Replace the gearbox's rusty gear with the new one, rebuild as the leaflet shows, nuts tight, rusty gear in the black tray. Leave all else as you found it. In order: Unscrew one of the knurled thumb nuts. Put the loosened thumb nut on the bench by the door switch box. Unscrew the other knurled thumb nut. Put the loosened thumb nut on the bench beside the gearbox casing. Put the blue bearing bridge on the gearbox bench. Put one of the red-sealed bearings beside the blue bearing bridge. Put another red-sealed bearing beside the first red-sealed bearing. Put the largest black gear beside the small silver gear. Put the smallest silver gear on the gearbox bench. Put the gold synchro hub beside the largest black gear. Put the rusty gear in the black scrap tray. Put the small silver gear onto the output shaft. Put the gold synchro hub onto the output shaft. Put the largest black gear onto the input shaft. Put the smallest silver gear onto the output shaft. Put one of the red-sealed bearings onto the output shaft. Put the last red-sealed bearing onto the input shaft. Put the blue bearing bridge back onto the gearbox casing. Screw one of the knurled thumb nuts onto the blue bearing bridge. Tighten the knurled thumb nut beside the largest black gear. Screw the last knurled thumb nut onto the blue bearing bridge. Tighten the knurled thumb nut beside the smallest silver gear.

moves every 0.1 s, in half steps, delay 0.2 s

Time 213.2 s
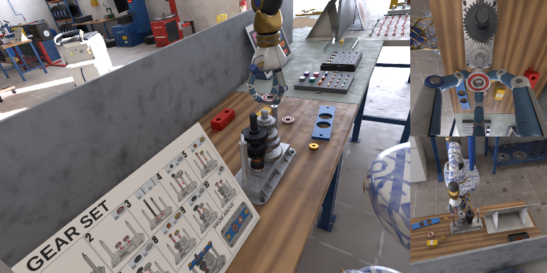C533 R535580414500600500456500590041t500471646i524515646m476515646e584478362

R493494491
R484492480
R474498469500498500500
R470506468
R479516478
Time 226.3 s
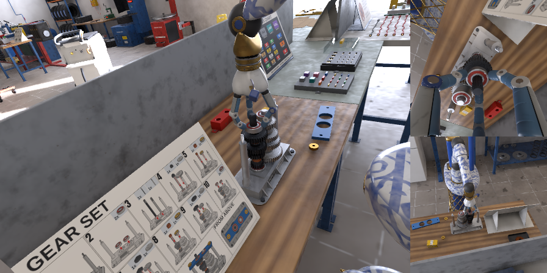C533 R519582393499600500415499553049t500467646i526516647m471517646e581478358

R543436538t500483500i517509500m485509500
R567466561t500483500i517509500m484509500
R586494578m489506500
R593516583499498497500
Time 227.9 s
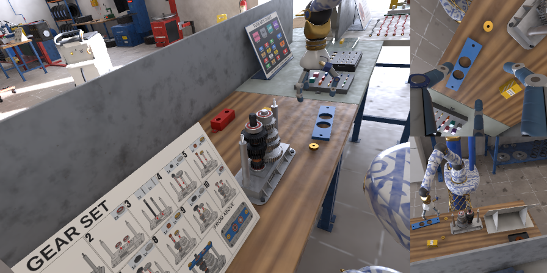C533 R581602450500600499411500546102t500441646i551529647m449530647e598489389

R542588540
R523568523
R509548510503500499500
R501522503
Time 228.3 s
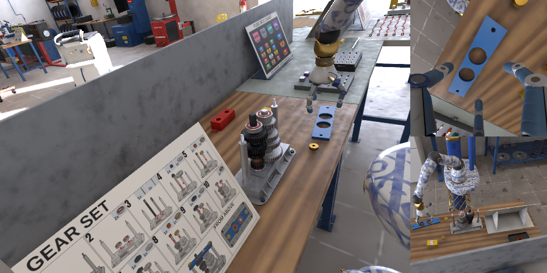C533 R591620459500600499411500546102t500441646i551529647m449530647e601501401

hold
hold
hold
hold
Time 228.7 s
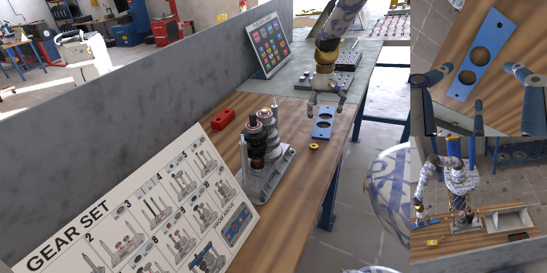C533 R591622459500600500411500546102t500441646i551529647m449530647e601503402

R500512500
R503524499
R503538499
R501546498
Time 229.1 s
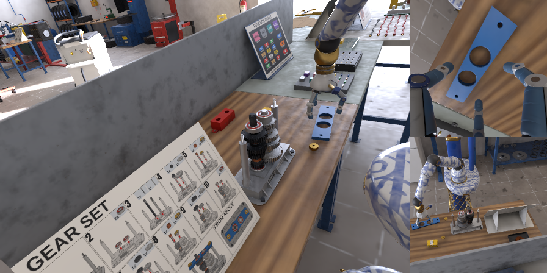C533 R591625459500600500411500546102t500441646i551529647m449530647e601504403

R500540500
R500528500500502500500
R500514500
hold
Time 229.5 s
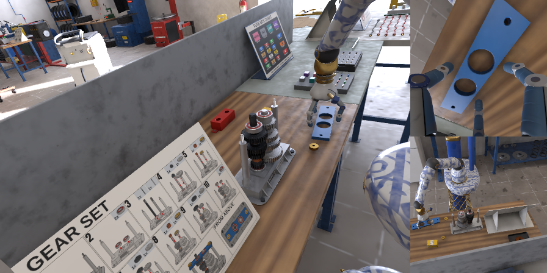C533 R592633459500600500411500546102t500441646i551529647m449530647e600509406

R500500500
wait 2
R500504500
R500508500
R500512500
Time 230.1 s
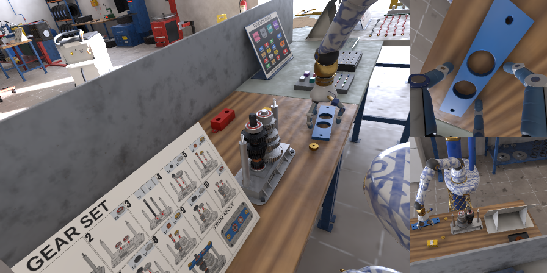C533 R592633459500600500411500546102t500441646i551529647m449530647e600510406

R500500500
hold
hold
hold
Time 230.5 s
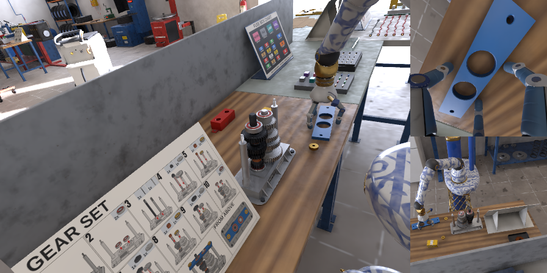C533 R592634459499600500411500546102t500441646i551530647m449530647e600510407

hold
hold
Rt500518500m514492500
Rt500521500i488493500m515491500
Ri484491500m514492500
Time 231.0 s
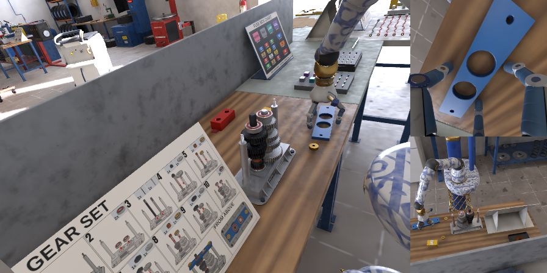C533 R592634459500600500411500546098t500445647i551530647m451528647e600510407

Rt500515499m512492500
Rt500521497i492494500m512490499
Rt500525494i497495500m509491499
Rt500525494i500495500m506491499
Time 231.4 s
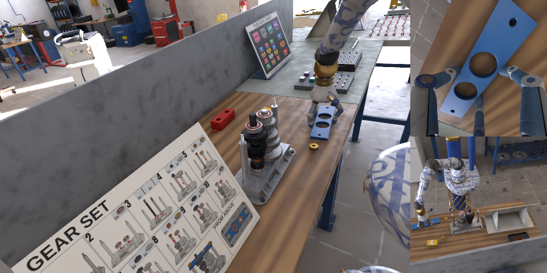C533 R592634459500600500411500546075t500456648i540526647m462525647e600510407

Rt500525493i501495500m504490499
Rt500525493i501494500m502489499
Rt500525493i502494500m501488500
hold
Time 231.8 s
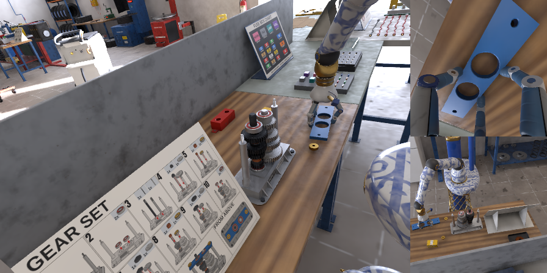C533 R592634459500600500411500546075t500460647i541529647m463528647e600510406

hold
R498486499
R496466498
R492434494
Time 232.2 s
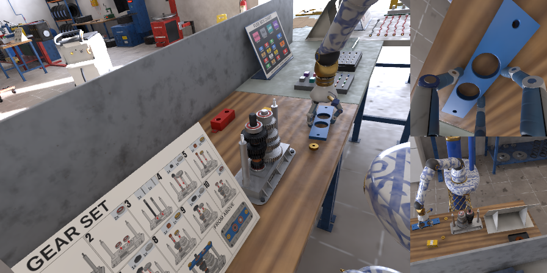C533 R592633459500600500411500546076t500462647i541531647m462529648e600509406

R486406487
R470392474500502500500
R454388461
R441396451498502499500
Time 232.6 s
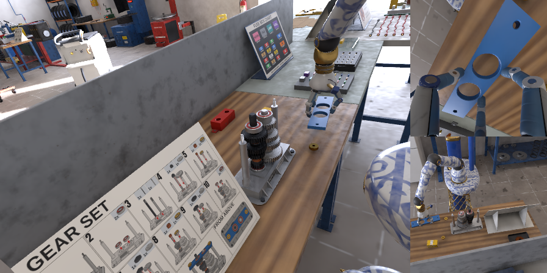C533 R588616456500600501412500547076t500462647i541531647m462530648e600497398

R434404446498504499500
R428410439498506499500
R424414435497506501500
R419422430497506501500
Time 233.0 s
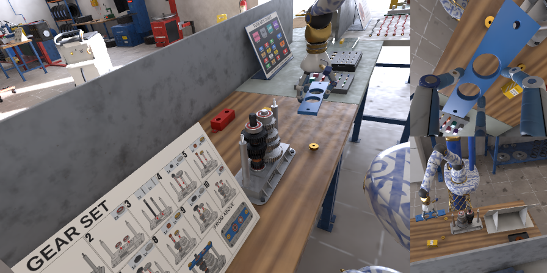C533 R575596445500600501413500549076t500462647i541531647m462530648e596485382

R417430430498506499500
R415434429500506500500
R411438427500506500500
R410444425497506501500
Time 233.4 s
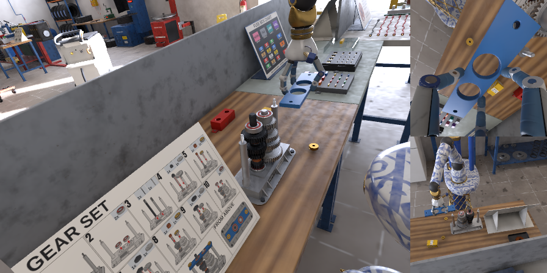C533 R558581430500600501415500553076t500462647i541531647m462530648e593477369

R407452423497504501500
R405460422
R406470420500502500500
R416492427
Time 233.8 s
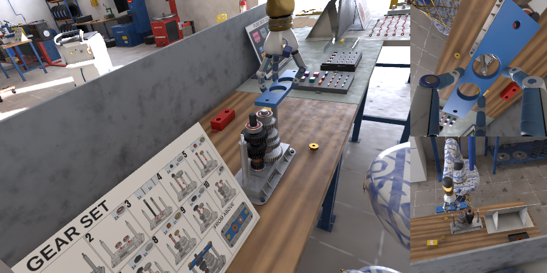C533 R539571414500600500417500556076t500462647i541531647m462530648e590475360

R430514440
R458536465
R482548486
R497546497
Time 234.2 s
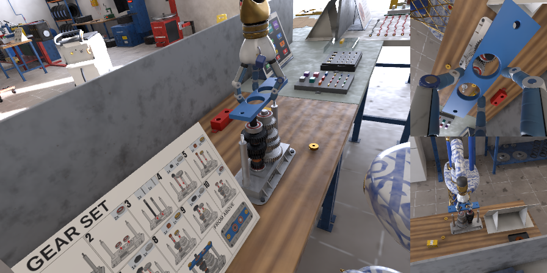C533 R524573401501600501417500556076t500462647i541531647m462530648e584476358

R500534500
R502518501
hold
hold
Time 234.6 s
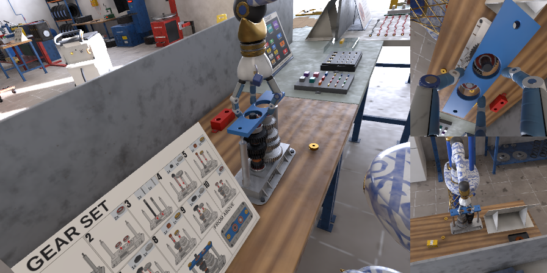C533 R524581401500600500417500556076t500462647i541531647m462530648e582478360

hold
R500496500500502500500
hold
hold
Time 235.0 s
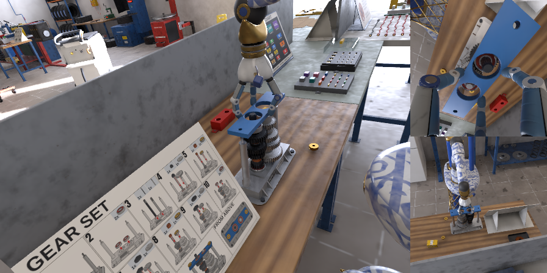C533 R524581401500600500418500557076t500462647i541531647m462530648e582478360

hold
R501498498502498501500
R501498498503498503500
R499500497503498503500
hold
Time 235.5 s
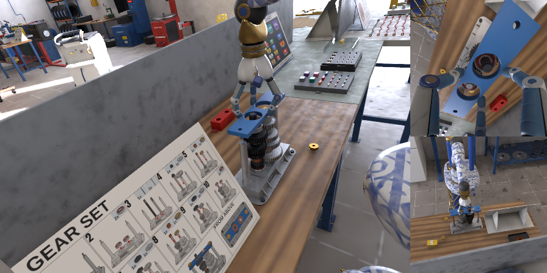C533 R524581400499600501417499556076t500462647i541531647m462530648e582478359

R500504500
R500506500
R500508500
R500508500
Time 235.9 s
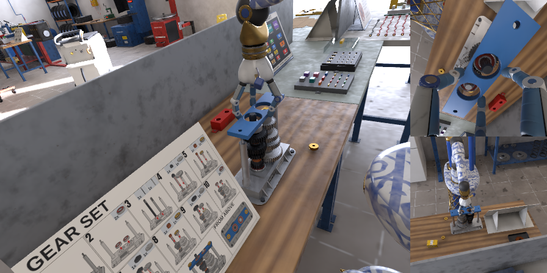C533 R524582400498600502417498556076t500462647i541531647m462530648e582478359

R500498500
R500496500
hold
hold
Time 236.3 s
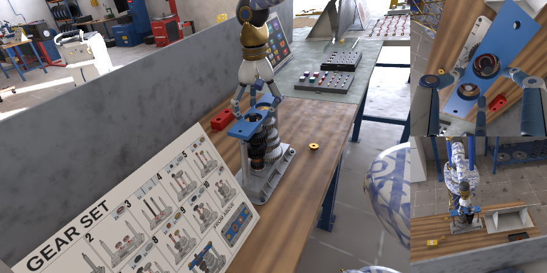C533 R524582400498600502417498556076t500463647i541532647m462530648e582478359

hold
hold
R500492500
R500488500
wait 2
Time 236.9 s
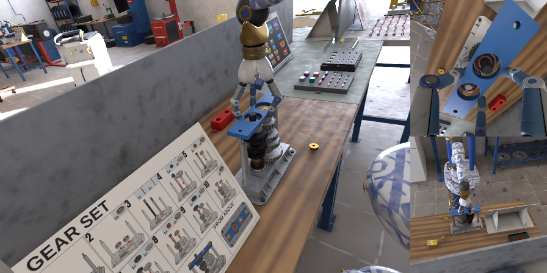C533 R524581400498600502417497556076t500463647i541532647m462530648e582478359

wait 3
R500498500502500501500
hold
R501500498502500501500
hold
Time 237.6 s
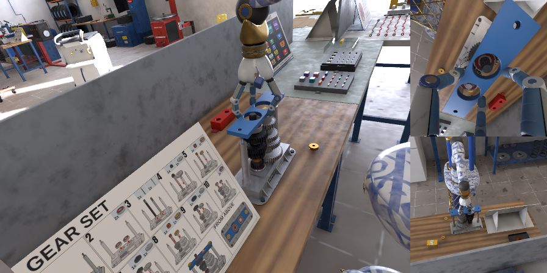C533 R524581400498600503417497556076t500463647i541532647m462530648e583477359

R500502500
R500506500
R500510500
R501510498
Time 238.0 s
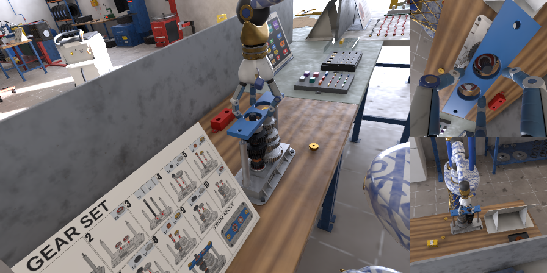C533 R524582400498600503417496556076t500463647i541532647m462530648e582477359

R500498500
R500496500
hold
hold
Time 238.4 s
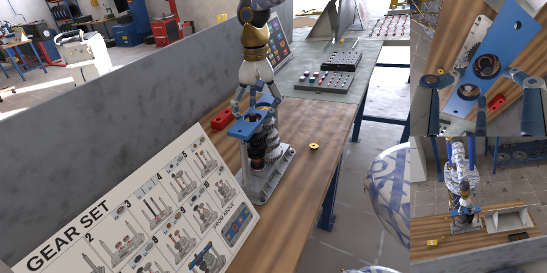C533 R523582400498600503417496556076t500463647i541532647m462531648e582478359

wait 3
R500500500
hold
hold
R500502500
R500500500
R502498501
hold
R501496498
R499494497
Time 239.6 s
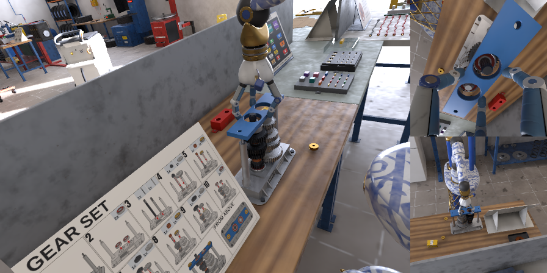C533 R524582400498600503417496556076t500463647i542532647m462531648e582478359

hold
R500498500
R500502500
hold
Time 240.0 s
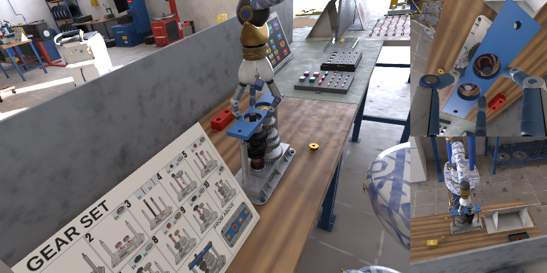C533 R523582400498600503417496556076t500463647i542532647m462531648e582477359

R500500500
R500502500
hold
R500500500
R497496501
hold
R499498502
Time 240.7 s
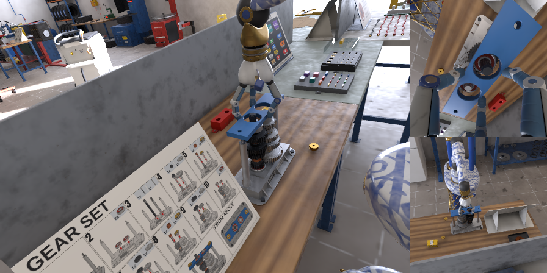C533 R523582400498600503417497556076t500463647i542532647m462531648e582478359

R503494503
R503494503
R501498503
hold
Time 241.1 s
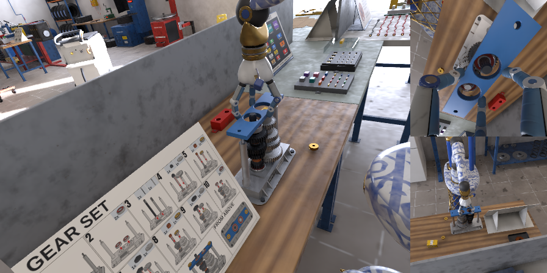C533 R523582401498600503417496556076t500463647i542532647m462531648e582478359

R500500500
R502500501
R500502500
R500502500
R501502498
R501500498
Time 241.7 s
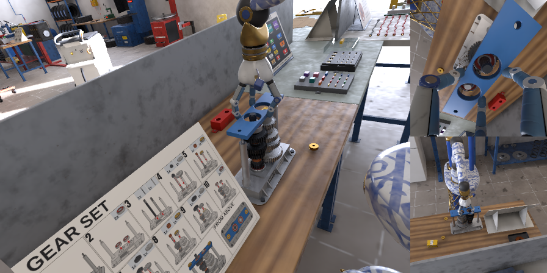C533 R523582401498600503417496556076t500463647i541532647m462531648e582478359

R503498497
R503498497
R503496497
R503494497
R501496498
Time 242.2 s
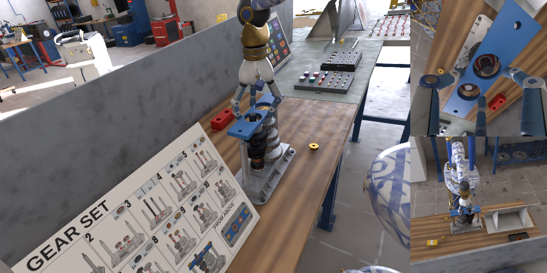C533 R524582400498600503417496556076t500463647i542532647m462531648e583477359

hold
R498500499
R500502500
hold
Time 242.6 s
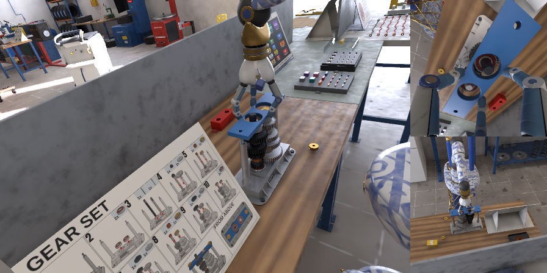C533 R524582400498600503417496556076t500463647i542532647m462531648e583477359

R500502500
R499502502
hold
R499500502
hold
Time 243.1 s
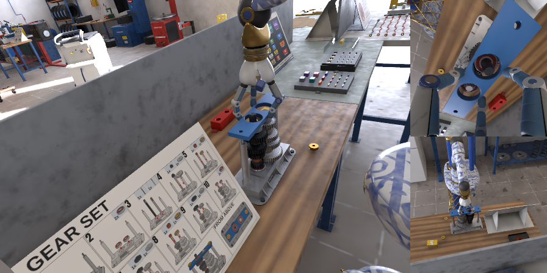C533 R524583400498600503417497556076t500463647i541532647m462531648e582477359

R500500500
hold
R500500500501500498500
R499502502
hold
R500498500
hold
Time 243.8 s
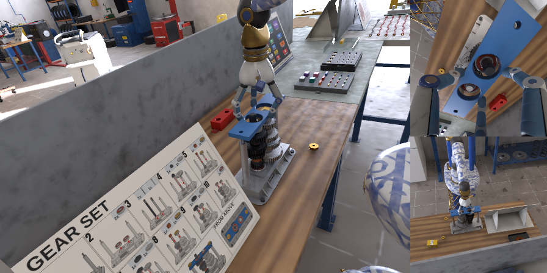C533 R524583400499600503417497556076t500463647i542532647m462531648e582478359

R500496500
R500500500
hold
R500502500
hold
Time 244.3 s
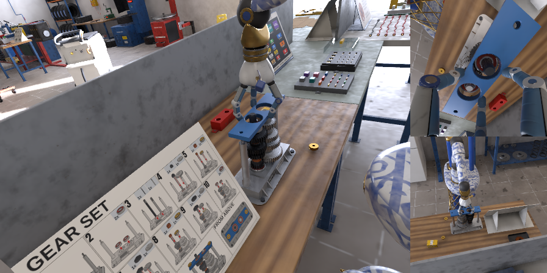C533 R524583400499600503417497556076t500463647i542532647m462531648e582478359

R500502500
hold
R500500500
R500500500501500498500
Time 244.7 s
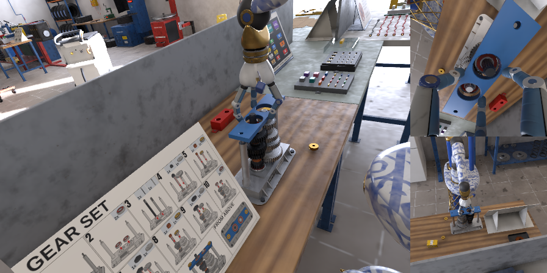C533 R524584400499600503417497556076t500463647i542532647m462531648e582478359

R500502500
hold
R500500500
R500500500
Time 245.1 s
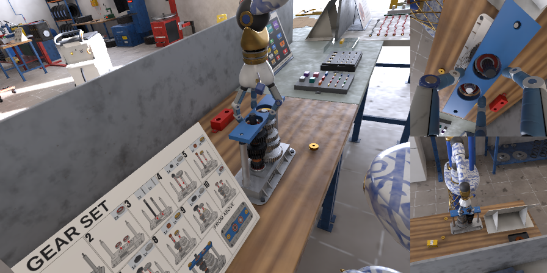C533 R524584400500600504417498556076t500463647i542532647m462531648e581478359

R500500500
R500500500
R500502500
hold
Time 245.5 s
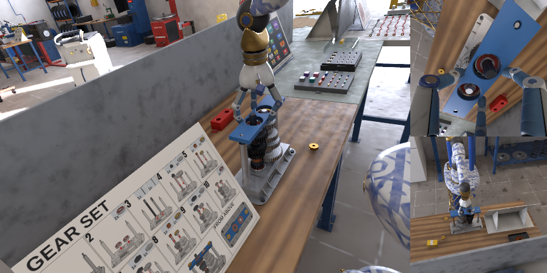C533 R524585400500600504417498556076t500463647i542532647m462531648e581478359

R499500502
R501500503
R502502501
R500502500
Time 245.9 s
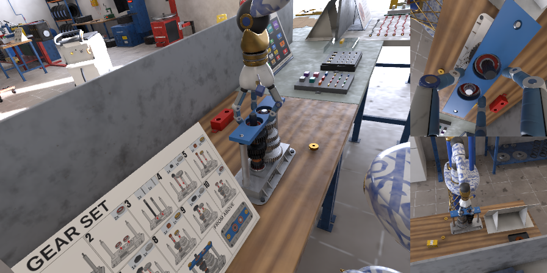C533 R524585400500600504417498556076t500463647i542532647m462531648e581478360

R500502500
R500502500500498500500
R500502500499498502500
hold
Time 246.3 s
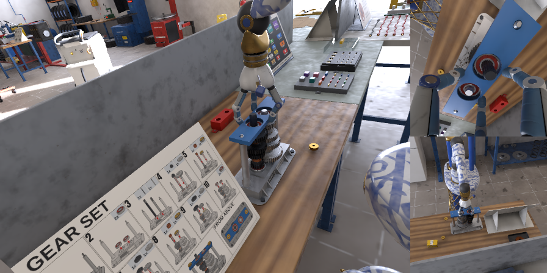C533 R524586400499600503417498555076t500463647i542532647m462530648e581479360

R500500500
R500502500500502500500
R500502500501504498500
hold
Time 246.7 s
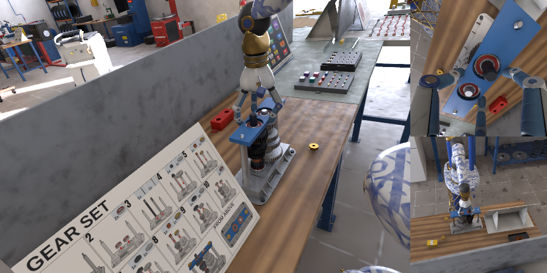C533 R524587400499600503417497556076t500463647i542532647m462531648e581479360

R500500500
R502502501
R502502501500498500500
R500500500
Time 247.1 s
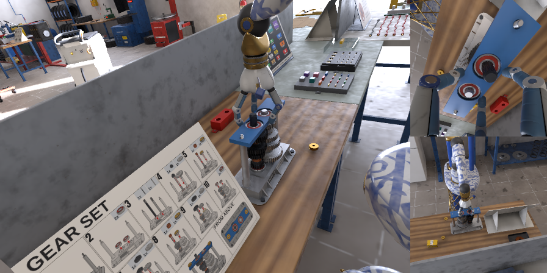C533 R524588400499600503417498556076t500463647i542532647m462531648e580479360

R500500500500496500500
R500500500
R500502500
R500502500500502500500
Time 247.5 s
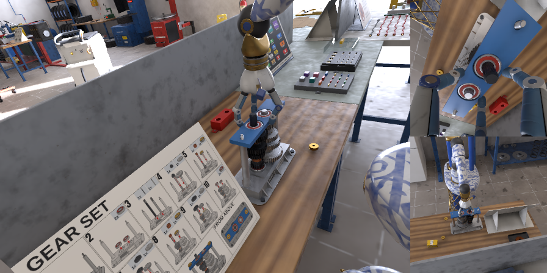C533 R524588400499600503416498555076t500463647i542532647m462530648e580479361

R502502501497504501500
R502502501497504501500
hold
R500500500
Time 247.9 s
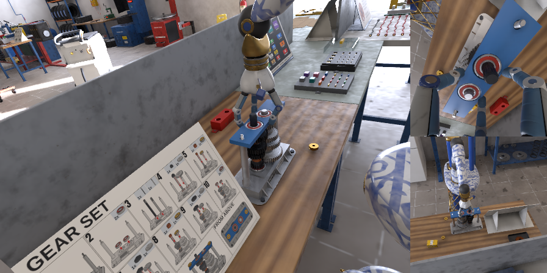C533 R524588400499600502418498556076t500463647i542532647m462531648e580479361

R500500500498500499500
R500500500500498500500
R500500500501496498500
R500498500500502500500
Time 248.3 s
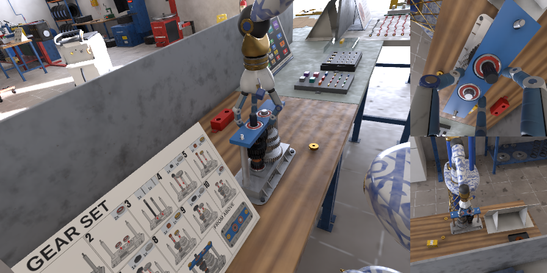C533 R524588400499600502417498556076t500463647i542532647m462531648e580479361

hold
hold
hold
hold
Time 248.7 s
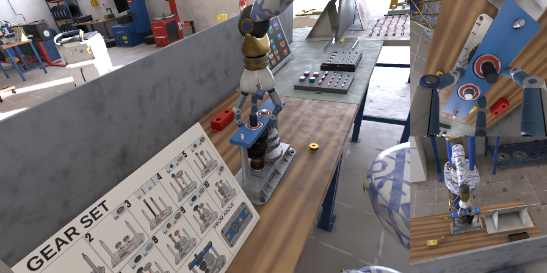C533 R524588401499600502417498556078t500460647i542532647m462531648e580479361

Rt500499500i500496500m503494500
Rt500499500i500499500m500499500
R500498500i501500500m499501500
R501494498t500501500i502501500m498501500
R500480500t500499500i503501500m497501500
R502466501i503501500m497501500
R502458501t500489499i508502500m491501499
R500460500t500482499i513503500m487502499
